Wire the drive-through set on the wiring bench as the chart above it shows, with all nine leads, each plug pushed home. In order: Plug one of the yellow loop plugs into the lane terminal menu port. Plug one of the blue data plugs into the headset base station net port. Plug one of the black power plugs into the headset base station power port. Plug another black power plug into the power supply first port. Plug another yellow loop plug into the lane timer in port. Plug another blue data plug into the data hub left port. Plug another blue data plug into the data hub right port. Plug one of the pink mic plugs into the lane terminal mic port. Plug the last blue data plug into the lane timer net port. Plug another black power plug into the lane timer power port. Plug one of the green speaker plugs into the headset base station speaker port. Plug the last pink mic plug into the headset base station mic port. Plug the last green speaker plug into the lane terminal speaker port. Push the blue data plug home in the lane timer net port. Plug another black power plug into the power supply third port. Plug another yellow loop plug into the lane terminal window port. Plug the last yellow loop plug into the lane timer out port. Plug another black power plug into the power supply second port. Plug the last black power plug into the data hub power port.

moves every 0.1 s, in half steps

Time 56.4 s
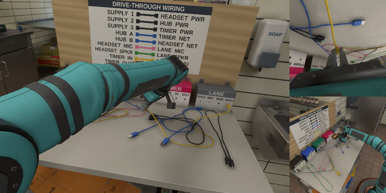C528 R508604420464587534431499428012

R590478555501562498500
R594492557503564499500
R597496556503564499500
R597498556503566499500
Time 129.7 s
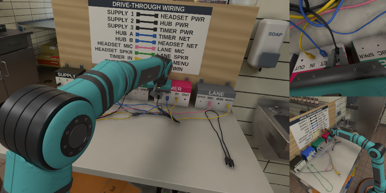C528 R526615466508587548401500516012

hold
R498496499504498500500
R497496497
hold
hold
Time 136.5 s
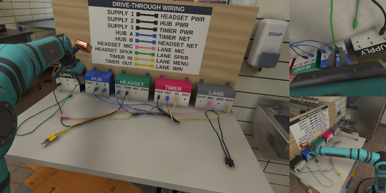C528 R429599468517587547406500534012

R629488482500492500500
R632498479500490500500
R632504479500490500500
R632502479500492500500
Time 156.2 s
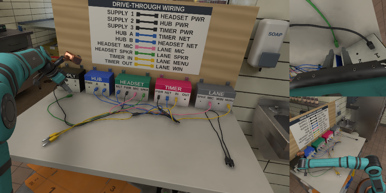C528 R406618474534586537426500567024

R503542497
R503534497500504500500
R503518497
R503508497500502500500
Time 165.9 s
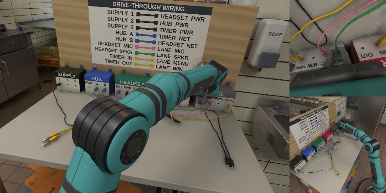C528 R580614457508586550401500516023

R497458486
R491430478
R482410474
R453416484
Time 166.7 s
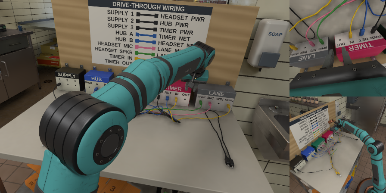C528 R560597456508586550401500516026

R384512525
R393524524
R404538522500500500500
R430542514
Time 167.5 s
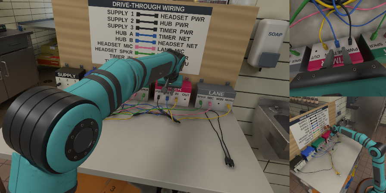C528 R538607462508586550401500516026

hold
hold
R499498497
hold
hold
R499496497
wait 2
R499512502
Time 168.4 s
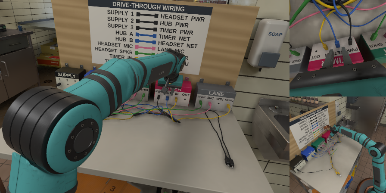C528 R538607462508586550401500516026

R499528504
R499540508
R499536508
R499522504
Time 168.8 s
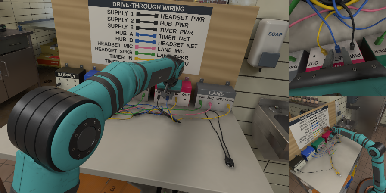C528 R538614464508586550401500516026

hold
hold
hold
R499498497500500500474
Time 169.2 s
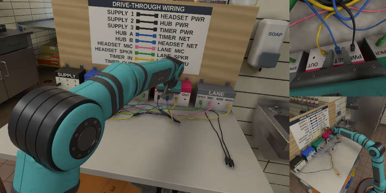C528 R538614464508586550401500516022

hold
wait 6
R498498499
R499498504
R499498508
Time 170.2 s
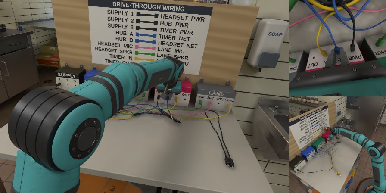C528 R538614464508586550401500516015

R501498513
R502498518
R502498518
R502498522
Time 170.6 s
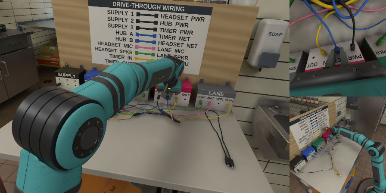C528 R538614464508587548401500516015

R498498499503500499500
hold
hold
hold
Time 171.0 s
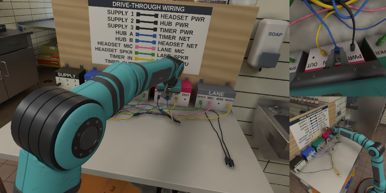C528 R538614464508587549401500516015

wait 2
R499498497
hold
R498498495
hold
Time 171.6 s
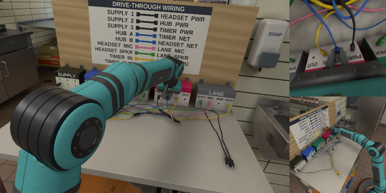C528 R538614464508587549401500516015

hold
R499498497500500500511
R499494497
R498476493
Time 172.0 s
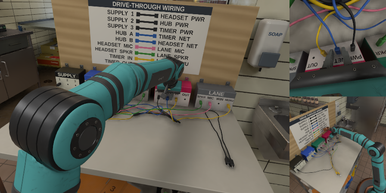C528 R538614464508586550401500516026

R495454485
R493422474500498500500
R487404465500490500500
R477414464500470500500
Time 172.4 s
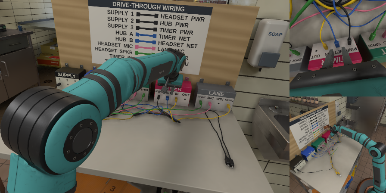C528 R537603460507586550401500514026

R468444466500450500500
R461474473500438500500
R459490474500434500500
R458496476500432500500
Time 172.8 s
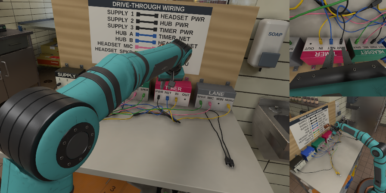C528 R531596455490587549402501480026

R459498474499432502500
R458500476499432502500
R458500476499432502500
R458500476499432502500
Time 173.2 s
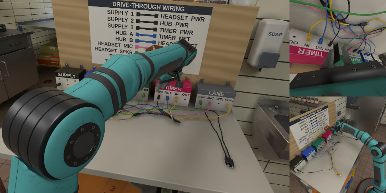C528 R524596451471587541419501441026

R458500476499432502500
R458500476499430502500
R458500476498430499500
R458502476498432499500
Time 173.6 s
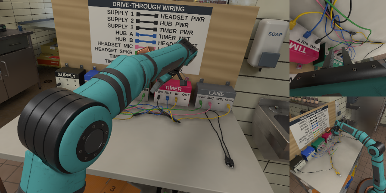C528 R517597447457587525452501412026

R458500476497432501500
R459500474497432501500
R458504476499432502500
R456512475500432500500
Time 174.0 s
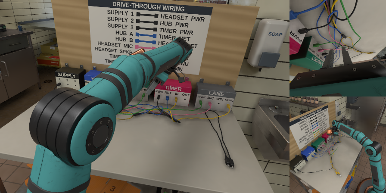C528 R509597442451587504492501400026

R455528472498432499500
R455552472498436499500
R455570472497444501500
R462570477497458501500
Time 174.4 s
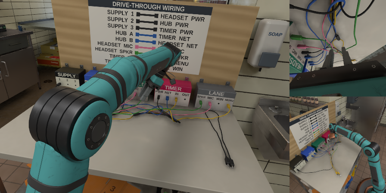C528 R501605438453587484532501405026

R474556484498474499500
R486532491500488500500
R494510493500496500500
R497500497
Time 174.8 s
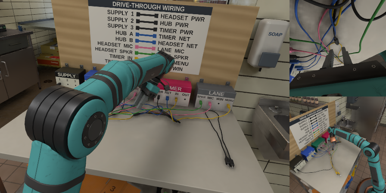C528 R498613436455587479543500410026

hold
hold
hold
R497518497501500498500
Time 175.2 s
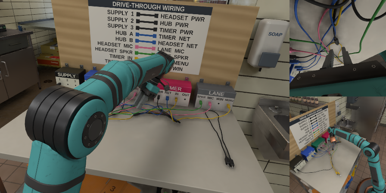C528 R498613436455587478543500410026

R495538496501502496500
R494550498502502494500
R494548498502502494500
R497530497
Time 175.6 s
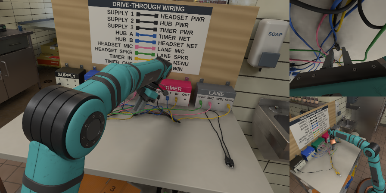C528 R498621436457588480543500410026

R499514497
hold
hold
R498496499500500500474
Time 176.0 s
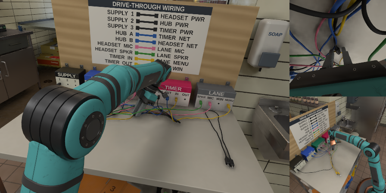C528 R498624436458588480542500409026

hold
hold
hold
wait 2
R486480492502504501500
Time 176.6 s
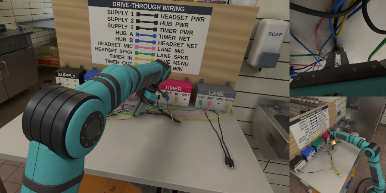C528 R498623436458588480542500409016

R472462489499510502500
R446446490499518504500
R427444496498526506500
R410456507500534504500
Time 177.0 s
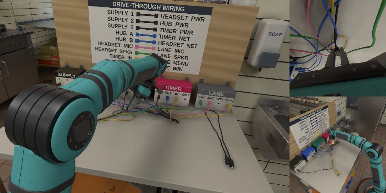C528 R488615435453587484531499405016

R401470514501538503500
R396482521501540503500
R399486524501538503500
R416490520502532501500
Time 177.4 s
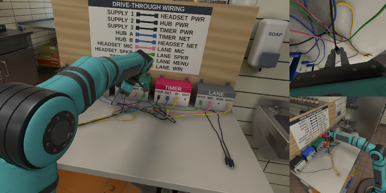C528 R470612439450587496507499400016

R437492515502524501500
R464494506502514501500
hold
R494498500
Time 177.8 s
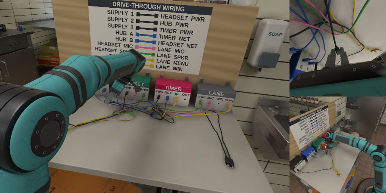C528 R463611441450587501498500400016

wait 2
R499496497
R496496499500502500500
R486496503500510500500
R470496510500522500500
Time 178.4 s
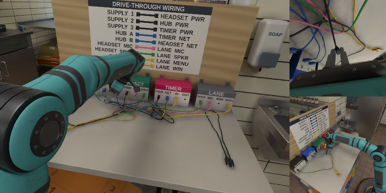C528 R462611441450587502495500400016

R455494517500534500500
R442494523502544501500
R433494526503548499500
R432494528503552499500
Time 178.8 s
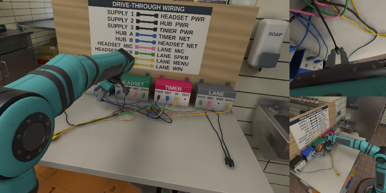C528 R452611446453587516468500405016

R430492527502552501500
R432492528502552501500
R432494528502552501500
R430492527503552499500
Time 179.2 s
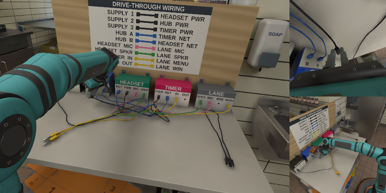C528 R440610451461587530439500421016

R432492528502550501500
R434494527502548501500
R447494523502540501500
R458494514503532499500
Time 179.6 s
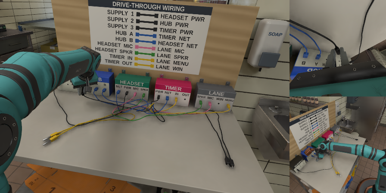C528 R429610456471587540419500441016

R476494506
hold
hold
hold
hold
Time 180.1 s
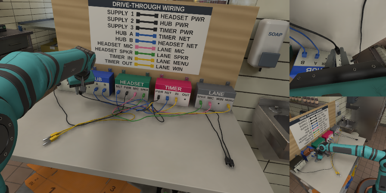C528 R427609457473587542416501446016

hold
hold
R500498500
hold
hold
R499498497
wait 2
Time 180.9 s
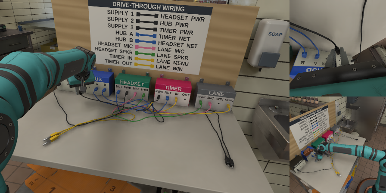C528 R427610457473587542416501446016

R490498505500510500500
R481500510500520500500
R471502519500530500500
R466504523502538501500
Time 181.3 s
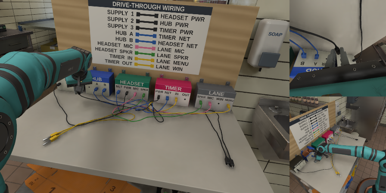C528 R424610459478587544411500454016

R460504526502540501500
R460504526502542501500
R460504526500542500500
R462506526500542500500
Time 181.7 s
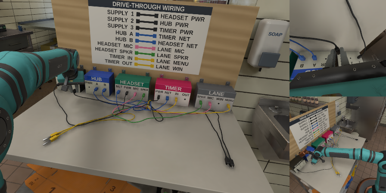C528 R417611464490587549402500479016

R463506531500542500500
R465504536502540501500
R471506549500538500500
R480508559500532500500
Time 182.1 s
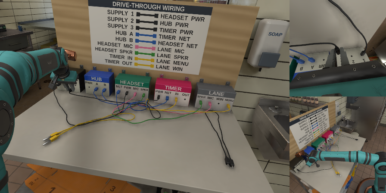C528 R411613471502587550400500505016

R491508559500524500500
R497506548502514501500
R501500526502508501500
R500498511
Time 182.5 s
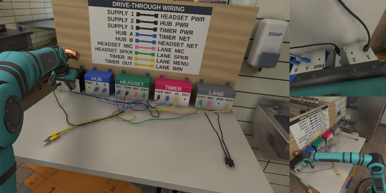C528 R410615480508587549401500516016

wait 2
R501498498
hold
R501496503
R502496507500498500500
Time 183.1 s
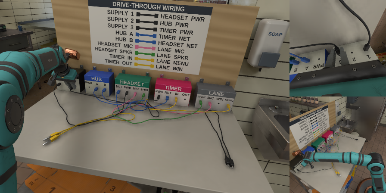C528 R410615481508587549401500517016

R503498510
R504498512
R502496511
R502496511
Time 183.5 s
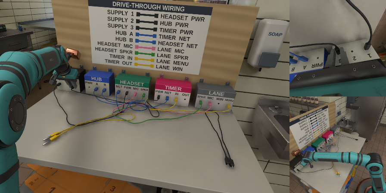C528 R410615483508587549401500516016

R502496511
R503496516503500499500
R504498518
R505498521
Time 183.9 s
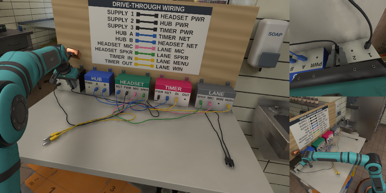C528 R410614484508587548401501516012

R504498518
R504498523
R500498500500500500500
R501500496504500500500
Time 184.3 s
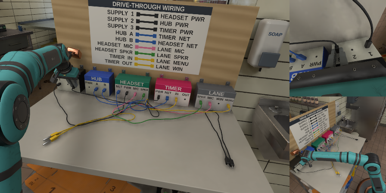C528 R410614485508588547401501516012

hold
R501500496
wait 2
R502500494503500499500
R501500492
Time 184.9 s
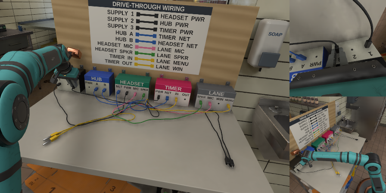C528 R410614485508587548401500516012

hold
hold
hold
R500498494496500499500
R499498497494500500500
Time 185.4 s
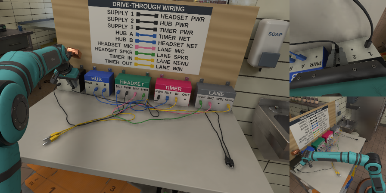C528 R410614485508587549401500516012

R499498502
R502498507496500500500
R502498511
R503498516
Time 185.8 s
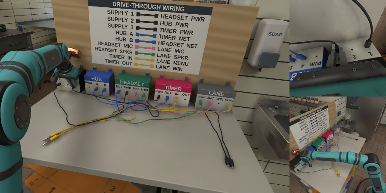C528 R410614485508589545401501516012

R502498518
R502498522
R503498527
R503500531
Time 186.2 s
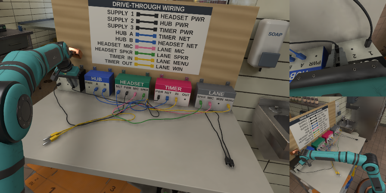C528 R410614485508590542401501516012

R501500498502500501500
R501500498
hold
hold
